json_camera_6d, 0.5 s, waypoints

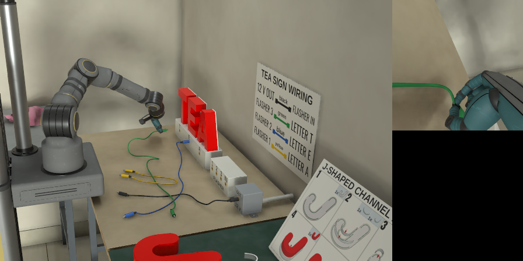R -155 7 2133, 31 83 46, -34 -35 87, 0, tips 14 30 91, 16 45 92, 5 37 56. Base. Camera 839, 2 -93 -37
{"arm": {"position": [-0.155, 0.007, 2.133], "rotation": [-0.890, 0.423, -0.172, -0.337, -0.354, 0.872], "gripper": 0.000, "thumb": [0.014, 0.030, 0.091], "index": [0.016, 0.045, 0.092], "middle": [0.005, 0.037, 0.056]}, "base": [0.000, 0.000, 0.000]}

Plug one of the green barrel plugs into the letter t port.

{"arm": {"position": [-0.117, 0.010, 2.127], "rotation": [-0.927, 0.374, -0.023, -0.172, -0.370, 0.913], "gripper": 0.000, "thumb": [0.015, 0.033, 0.090], "index": [0.016, 0.041, 0.089], "middle": [0.005, 0.037, 0.056]}, "base": [0.000, 0.000, 0.000]}
